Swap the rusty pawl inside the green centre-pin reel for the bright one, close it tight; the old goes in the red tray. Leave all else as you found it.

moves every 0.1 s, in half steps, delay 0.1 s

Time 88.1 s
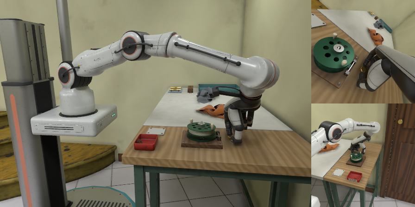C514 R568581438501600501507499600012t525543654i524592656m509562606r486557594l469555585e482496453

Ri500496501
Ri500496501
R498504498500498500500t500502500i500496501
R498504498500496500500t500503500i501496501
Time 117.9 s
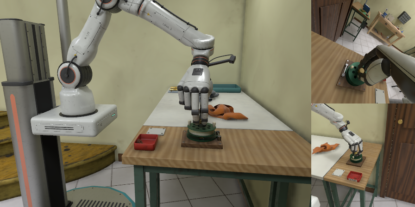C514 R539559434501600499448499415014t521546676i534581677m509581677r485561579l469559572e459451484

R496500499502600502500
R496500499504602501500
R496498499504604501500
R496498499504606501500
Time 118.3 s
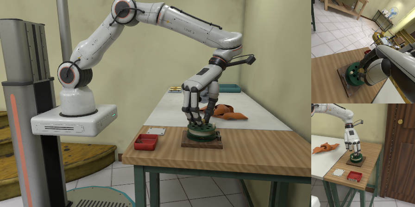C514 R539560434500600499403500476014t521546676i534581677m509581677r485561579l469559572e473466475

R496498501504604499500m499489495
R496498501504602497500
R496498501504598497500
R496498501504588499500
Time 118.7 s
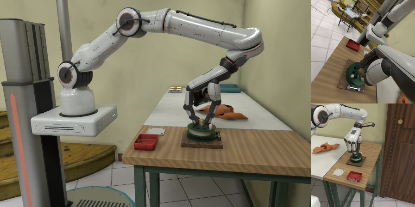C514 R539560434500600499414501552014t520546676i534581677m509581677r485561579l469559572e476475464

R496498501504580499500
R496498501504570497500
R496498503503560495500
R496496503503538495500t506530489i497488495
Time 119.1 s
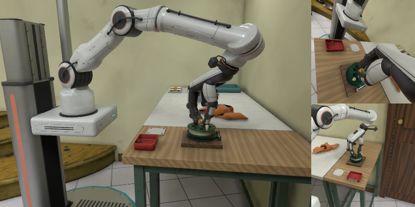C514 R539560434499600499453500588013t519546676i534580677m509581677r485561579l469559572e471473458

hold
hold
R496496503502498498500t505524492i498490496m499491495
R494496501502496498500t502509498i499496499m500496499
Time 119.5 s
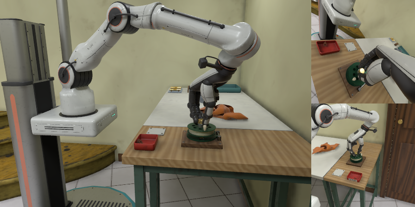C514 R539560434500600500458500591014t520546676i534581677m509581677r485561579l469559572e470472457

R494490501500490498500t500499500i500501500m500501500l500500501
R496484503500486498500t500499500l500500501
R498484500502476500500t500499500i500502500m500502500l501500500
R498488500502464500500t500499499i500503500m500502499l501500500
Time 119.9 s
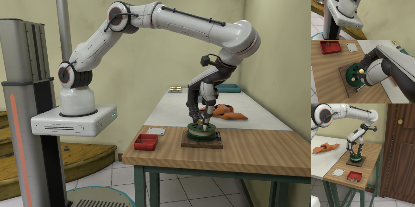C514 R538557434500600500448500585018t519543676i534582677m509583678r485561579l468559573e471472458

R500498502500452500500t501496499i500507500m500506499r500499501l501499501
R500500502500440500500t501497500i500507500m500507500r501497504l501498505
R498502500500426500500t502499501i500506501r501497509l501498504
R498502500498414500500t501501501m500503501r500499507l501498508
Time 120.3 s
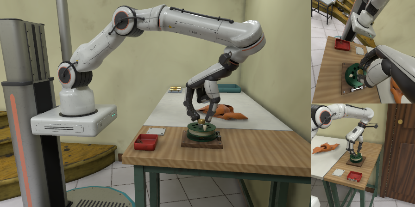C514 R538557434501600501416501555028t520540676i534589677m509590677r486559584l469557577e475474463

R500500502498402502500t501502500r500499504
R498498502498394502500r500500503l501499505
R498498500498392502500r500500503
R498498500498394500500r500500503l501500502
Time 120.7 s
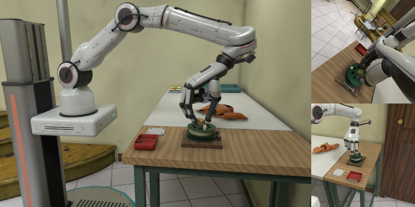C514 R538557434501600501402501480028t521542676i534591678m509591678r486558590l470556583e473466474

R500500500498392500500r500500503l500500502
R500498502498394500500
R500498502500396500500r500499502
R498498502500398500500r500499502
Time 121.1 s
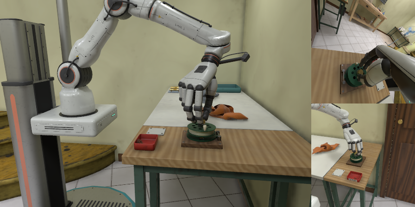C514 R539557434500600501447500415028t521541676i534591678m509591678r486558593l469555585e459451483

R498498502500402498500
R498498502500406498500
R498498502500408498500
R499498504499408496500
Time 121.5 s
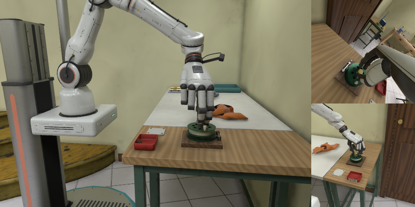C514 R539557433499600500518500402028t521542676i534591678m509591678r486557594l469556585e441441486

R497496505501418496500
R497496505502428498500
R498498502501438496500
R498498500501450496500
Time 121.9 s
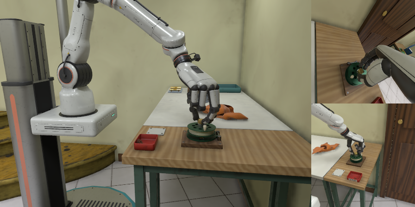C514 R539557434499600500568500426028t521542676i534591678m509591678r486557594l469556585e431438485

R498496498501460496500
R500496498502468498500
R500496498502474498500
R500498500502476498500
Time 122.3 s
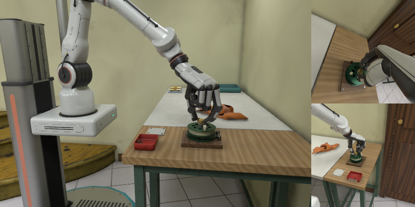C514 R539557434500600500584500446028t521542676i534591678m509591678r486557594l469556585e429437484

R498498500502478498500
R498498498500480498500
R500498498500480498500
R500500500502480500500
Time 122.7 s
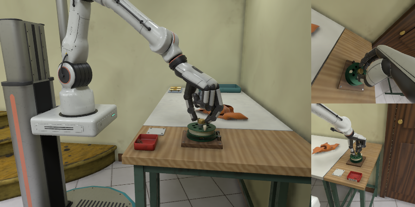C514 R539557434500600499592499462028t521542676i534591678m509591678r486557594l469556585e428437483

R498498500502478500500
R498498500502474498500
R498498500500470498500
R500498500500464500500
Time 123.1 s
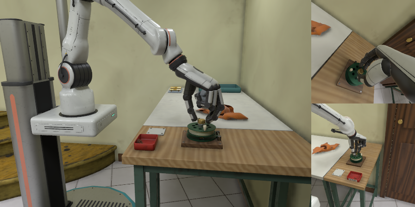C514 R539557434501600499598499480028t521542676i534591678m509591678r486557594l469556585e429438481

R500498500502456500500
R498500500502450500500
R498500500502440500500
R498498500502432500500
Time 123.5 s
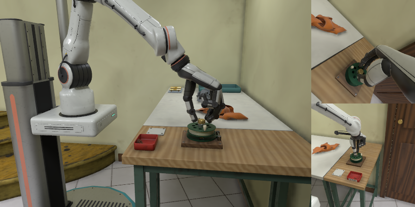C514 R539557434501600499598499520028t521542676i534591678m509591678r486557594l469556585e434440475

R498500498502432500500
R496500499502436502500
R496500499502458502500
R496500499502484502500
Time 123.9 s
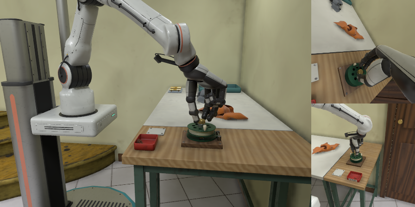C514 R539557434502600499580499560028t521542676i534591678m509591678r486557594l469556585e442445467

R496500501
hold
Ri500499500m500499500
R498504500t500504500i500495500m500495500
R500510500
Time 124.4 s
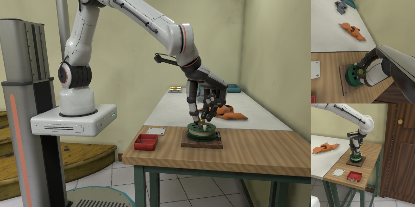C514 R539557434501600500579499561027t521542676i534590678m509591678r486557594l469556585e443446466

R500512500t500504500i500495500m500495500
R498508500500502500500t500499500i500495500m500495500
Ri500495500m500495500
R498500500500504500500i500494500m500495500
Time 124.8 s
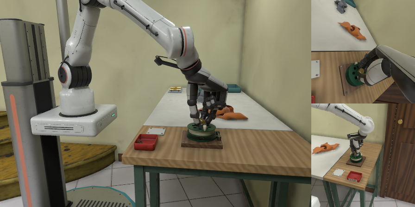C514 R539559434501600500580499560019t521543677i534584678m509584678r486557594l469556585e443447466

Rt500502500i500498500m500499500
R498500500500502500500t501516496i498493497m500493496r500500497l501500498
R498500500500504498500t503528491i497487494m499487493r500500496l501501496
R498498500500508498500t504535487i497483493m499483492r500500496
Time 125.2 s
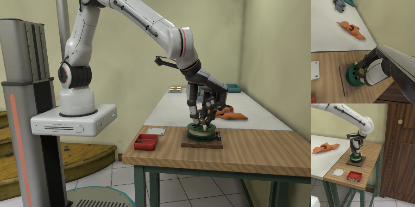C514 R539560434501600501581499558015t521544676i533581678m509582678r486557593l470556584e443446466

R498498500500524500500m499484492r500500496l501501496
R498498500500544500500t504534487r500500496l501501497
R498498500498558500500m499484492r500500496l501501497
R498498500498566500500r500501496l500501497
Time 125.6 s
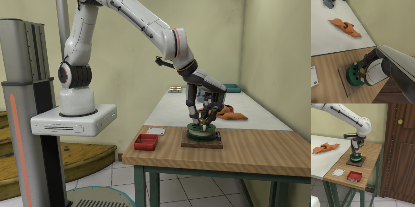C514 R539560434501600501593499537013t521546676i535580678m509581677r486557587l470557579e438443471

R498498500498564498500
R498498500498556500500m499483492r499501496l500501497
R498498500498548500500
R498498500498538500500r499501497l500501497
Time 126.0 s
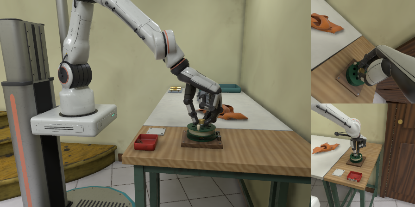C514 R539560434501600501600500491013t521546676i535580678m509582678r486558583l470558575e432439479

R498498500498532500500
R498498500498528500500r500502498l500501498
R498498500498524500500
R498498500498520500500
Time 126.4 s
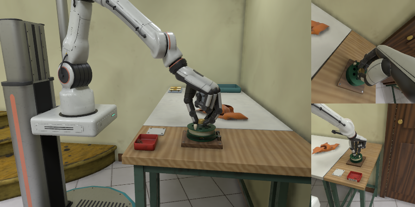C514 R539559434501600501595499468013t521546676i535580678m510582678r486559580l469559573e430438482

R498498500498520500500r499502499
R498498500500520502500
R498498500500520502500
R498498500500518500500
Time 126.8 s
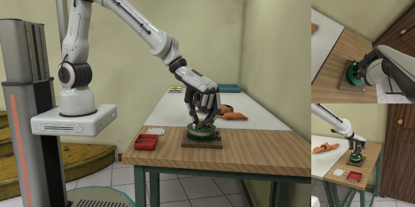C514 R539559434501600500588499453013t521546676i535580678m510582678r485561580l469560572e430438483

R498498500500520500500
R498498500500524502500
R496500501500528502500
R496500501500532500500
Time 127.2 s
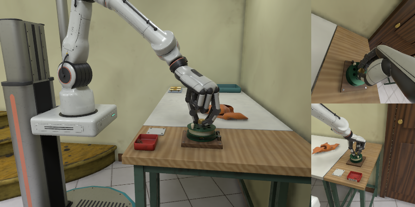C514 R539559434501600500580499439013t521546676i535580678m510582678r485561580l469560572e430438484

R496500501500542502500
R496500501500556502500
R496500499498568502500
R496500499498580502500
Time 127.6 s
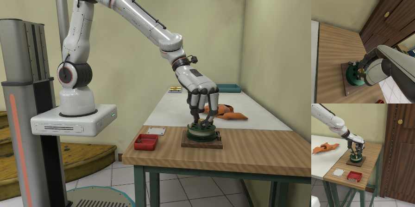C514 R539559434502600500552499415013t521546676i535580678m510582678r485561580l469560572e435439486

R496500499500586502500
R496500499501590504500
R496500499501592504500
R496500499501594504500
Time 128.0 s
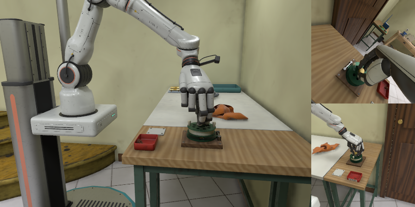C514 R539560434502600499489499401013t521546676i535580678m510581678r485561580l469560572e450446485

R496498499503596504500
R496498499502596502500t505534487
R494500499502600502500
R494498501504602501500
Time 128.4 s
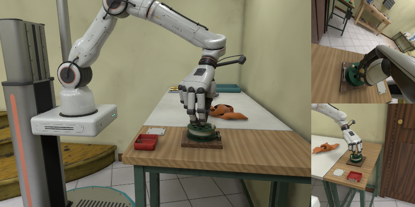C514 R539560434501600498425500434013t521546676i535579678m510581678r485561580l469560572e467459480

R496498501504602501500
R496498501504604499500
R494498503504602499500
R496498503504600499500t511535487m498482491
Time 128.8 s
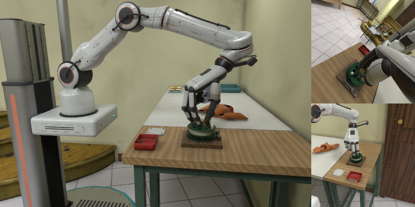C514 R539560434500600498400500506013t516546676i535577677m510582678r485561580l469560572e477473469

R497498505504588497500
R497498505504570497500t517534487i496489495m498481490
R499496504504548497500t521534487
hold
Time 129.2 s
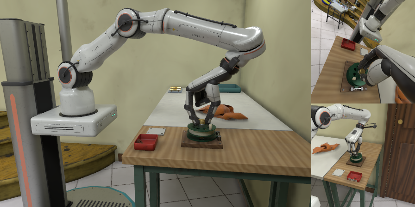C514 R538560434499600499421500561010t510547674i534576677m509582678r485561580l469560572e476476462

R498496502t523534487i496487494m498482491
R498496502504502497500
Rt524534487i496486494
Rt520533488m500487494
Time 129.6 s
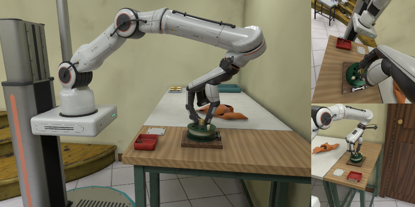C514 R539560435499600500423500564010t513547675i534579677m508578676r485561580l469560572e476476461

Rt510516496i498492497m500495498
Rt499500500i500499500m500501501
R495494497t499499500i500501500m500502500
Rt500499500m500503500
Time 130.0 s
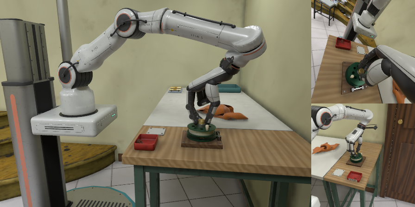C514 R538560435499600500423500564012t511546675i534580678m508578677r485561580l469560572e476476461

R498484498t501499499i500502499m500503499
R498470500t501498500i500503500m500503500
R496452503501496496500t506492500i500511500m500512500r500500504l500500503
R490440504499490494500t507487501i500516501m501517501r500499506l501497507
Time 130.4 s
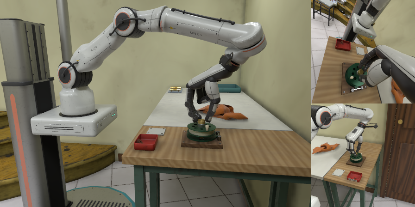C514 R538555434500600500423500564018t512543675i534583677m508583677r485561580l469560572e474473462

R481438509495478493500t507484501i500520501m501520501r501495507l502495507
R470446515492464489500t504483501i500519501m501519501r500497508l501497507
R463452519489456486500t503483501i499519500m500518501r500500505l500500504
R461456519487452484500t502483500i499518499m500518500r500501505l500501504
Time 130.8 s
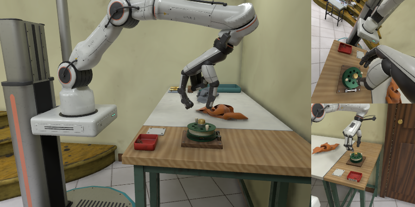C514 R534543436509600496412510547061t520524676i534607678m509607678r486557589l469555581e464458470

R459458521485450484500t501482500i500518500m500517500r500500503l501500502
R459460521484450487500t500482500i500517500m500517500
R461460519482452489500t500482500i500516500m500517500r500499502l501499501
R462464517480458489500t501486501i500512501m500518500
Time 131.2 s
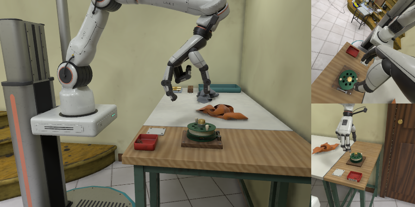C514 R527534440524596490404525509106t521502677i534630678m509629678r486558593l470556584e444443482

R474476513487472494500t501486499i500512500m500517500
R487490506494488499500
Ri500508498
hold
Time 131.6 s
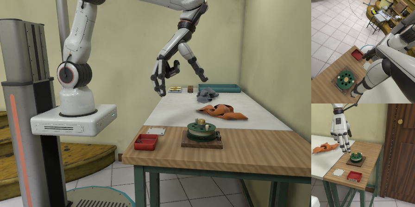C514 R523529442531594486405530489136t522486676i534644678m509648678r486557594l470555585e436439486

Rt500499500
hold
hold
hold
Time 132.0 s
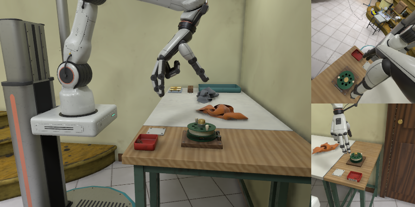C514 R523529442530594486405529490136t522484675i534648677m509649678r486557594l470555585e437440486

hold
hold
hold
hold
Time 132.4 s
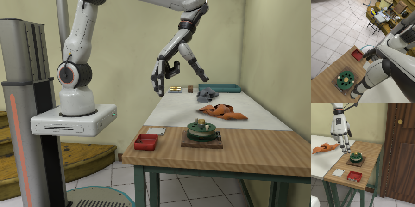C514 R523529442530594486405529490136t522484675i534648677m509649678r486557594l470555585e437440486

hold
hold
hold
hold
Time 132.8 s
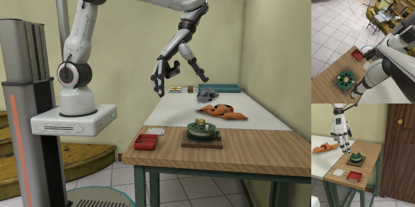C514 R523529442530594486405529490136t522484675i534648677m509649678r486557594l470555585e437440486

done
